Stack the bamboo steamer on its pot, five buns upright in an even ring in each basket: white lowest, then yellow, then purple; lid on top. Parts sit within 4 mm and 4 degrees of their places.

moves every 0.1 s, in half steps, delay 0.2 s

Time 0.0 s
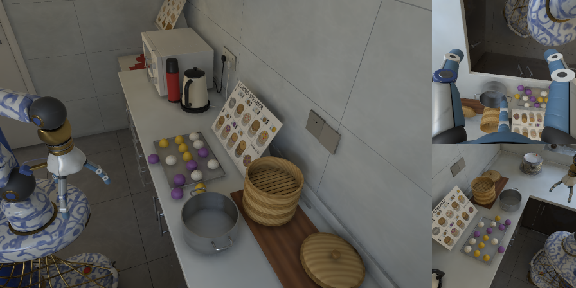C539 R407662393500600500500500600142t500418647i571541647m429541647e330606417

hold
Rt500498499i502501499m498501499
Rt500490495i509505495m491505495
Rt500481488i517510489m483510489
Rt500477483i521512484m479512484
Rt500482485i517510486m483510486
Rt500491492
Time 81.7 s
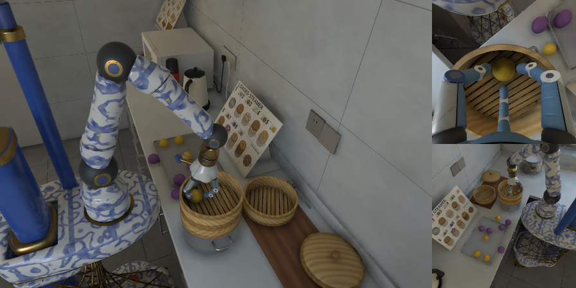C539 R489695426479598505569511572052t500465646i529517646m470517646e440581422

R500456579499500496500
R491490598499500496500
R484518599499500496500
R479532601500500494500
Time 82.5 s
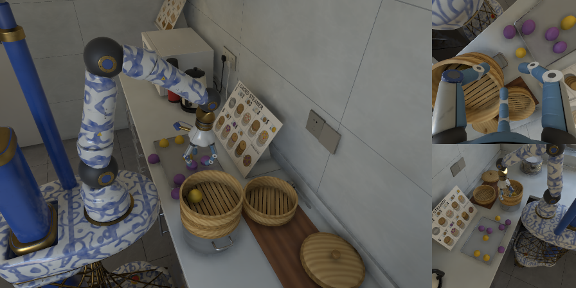C539 R487685454485599503569508572057t500463646i532519647m468518646e434580426

R479538598500500494500
R479538598501500493500
R479540598
R479542598503500494500
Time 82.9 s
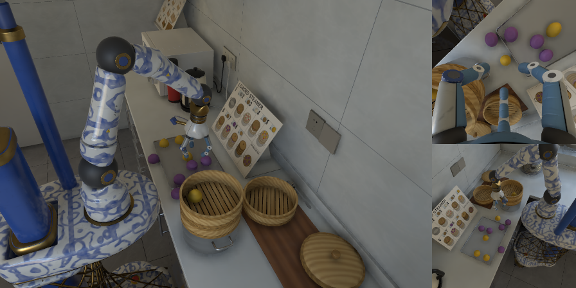C539 R482694477489599501570507571057t500463646i532519647m468518646e438583436

R481546593500500494500e505532569
R481550591500500494500
R482556592501500493500
R482560586501500493500
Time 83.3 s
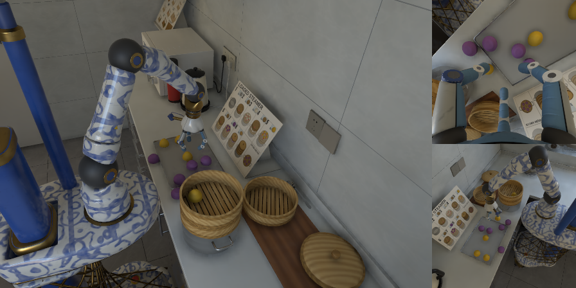C539 R478702495492600501570505571057t500463646i532519647m468518646e440589449

R482566581501500493500
R485576569500500494500
R489580557500500494500
R493572535
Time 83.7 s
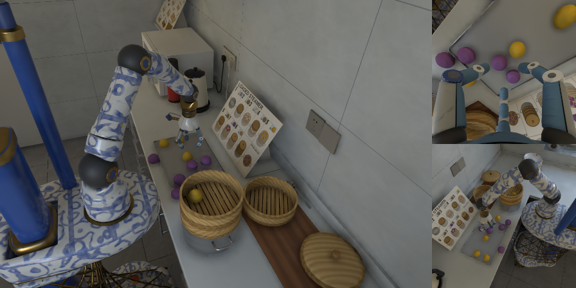C539 R474716516496600500570502571057t500463646i532519647m468518646e441600465

R497558517501500496500
R500534506
hold
R501500499
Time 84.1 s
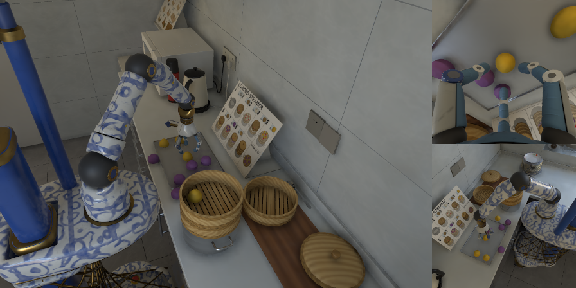C539 R472731524499600499570501571057t500463646i532519647m468518646e442611475

hold
hold
hold
R500522500501500499500
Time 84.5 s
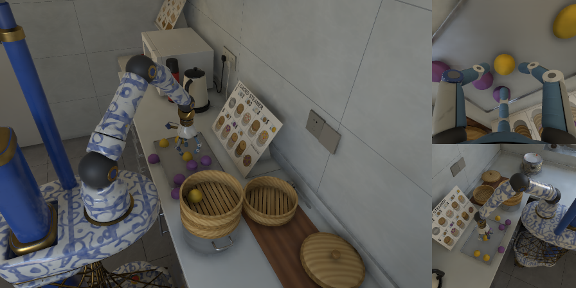C539 R472732524500600500570500571057t500463646i532519647m468518646e442611476

R497542500t500502500i498498500m502499500
R497546500t500508500i493496500m507496500
R500538500t500506500i495497500m505497500
R500522500t500504499i495497499m505497499
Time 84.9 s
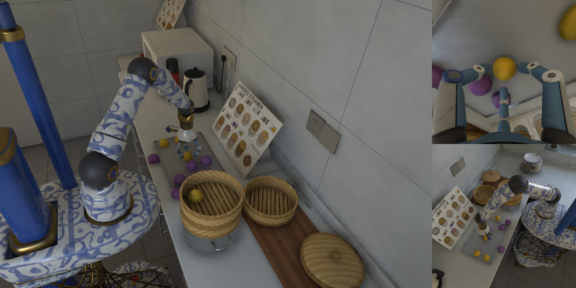C539 R472738524500600500570500571055t500465646i531518646m469518646e442614477

Rt500499500i500499500m501499500
Rt500499500i501500500
Rt500503500i496498499m504498499
Rt500506499i493496498m507496498
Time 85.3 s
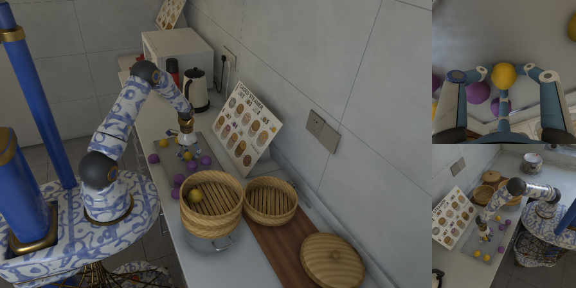C539 R472742524500600500570500571046t500469646i527515646m473515646e444617479

hold
R500496500i493496498m507496498
R501476499
R501450496t500505498
R503422489501502499500i494497498m506497498
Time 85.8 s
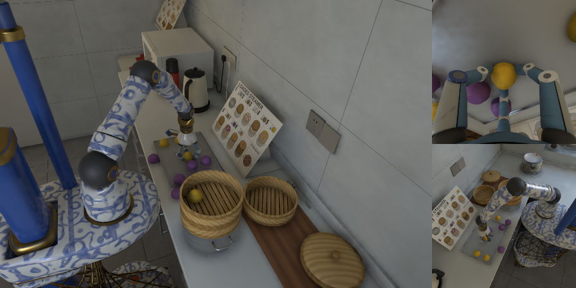C539 R472742524500600500570500571043t500470646i526514646m475514646e443617479

R507406479500506497500
R515406462501508496500
R521414445501510496500
R528426429501510496500
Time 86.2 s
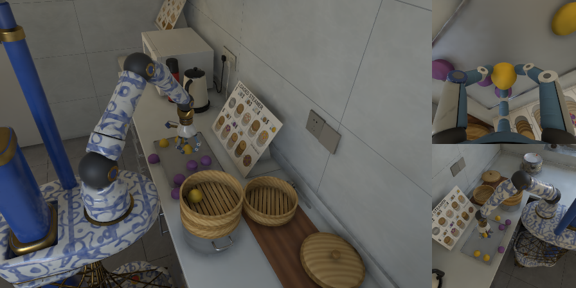C539 R472727522502600501571498570042t500471646i526514646m475515646e440607473

R534436418501510496500
R535446411501510496500
R535452408500510497500
R536454409499510496500
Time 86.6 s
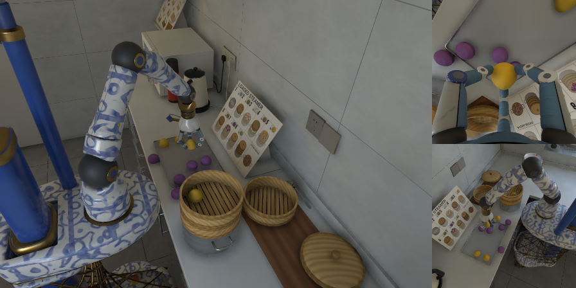C539 R478711508505600503576494565042t500471646i526514646m475515646e437594458

R538454408500510494500
R536454406501512496500
R536454406501512496500
R536454409501510496500
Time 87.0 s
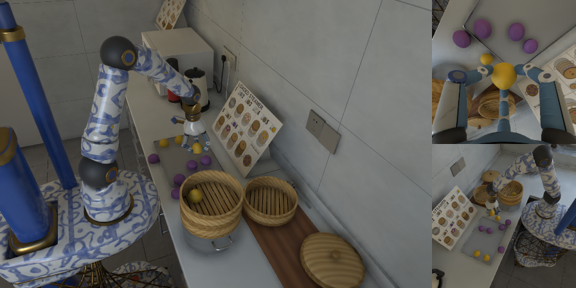C539 R486701489509600504580490559042t500471646i526514646m475515646e435585444

R536454406501510496500
R536454406501510496500
R538456408501510496500
R536460406501510496500
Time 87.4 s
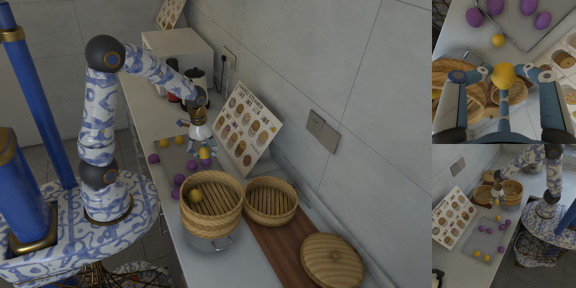C539 R494691470512599506584486552042t500471646i526514646m475515646e431580430

R536464404501510496500
R539472404501510496500
R541482402503510494500
R538504408503510494500
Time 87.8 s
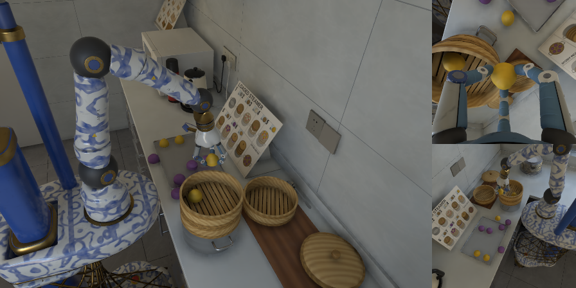C539 R501682450516598507587483546042t500471646i526514646m475515646e427578420

R532524416501510496500i493497498m505495498
R522542443501508496500
R511548472500506497500
R504532490
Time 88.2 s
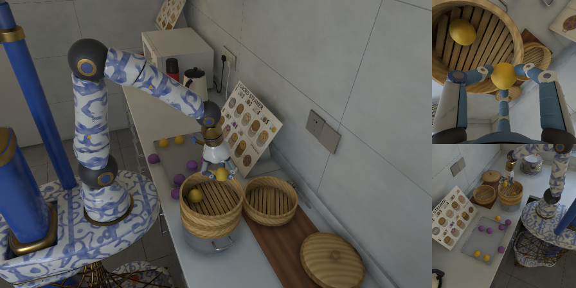C539 R509682432519598509589479540042t500471646i526514646m475515646e428578417

R501510499
Rt500505499i494497498m507497498
hold
R500502500
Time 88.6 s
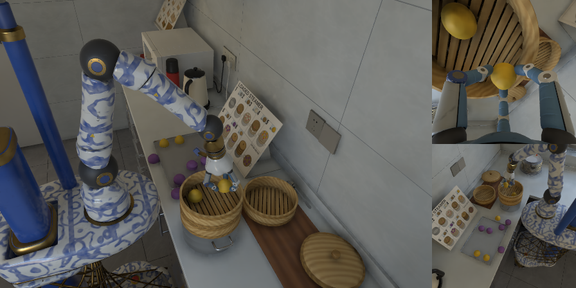C539 R511689427521597508590478537042t500470646i525515646m474514646e433579420

R503518503
R506534506
R509542506e533510527
R507542504501502499500e534512525
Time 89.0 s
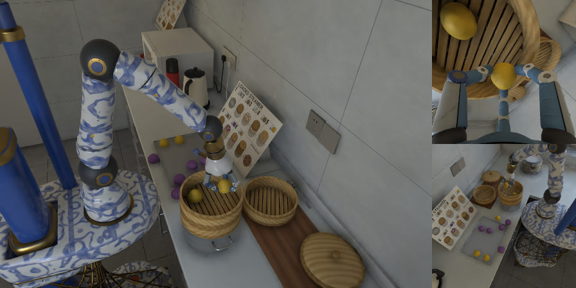C539 R511691427521597508590477537042t500470646i525515646m474514646e434580420

R506534503
R504526501500500500500t500504499i496497499m505497499
R501514501t500501500i499499500m502499500
Rt500499500i500501500m499500500
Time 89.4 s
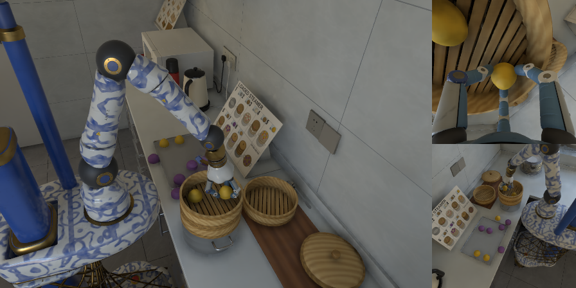C539 R513699428521597508591477536042t500470646i525515646m474514646e441582425

Rt500499500i501501500m499501500
Rt500498500i501501500m498501500
Rt500497500i502501500
hold
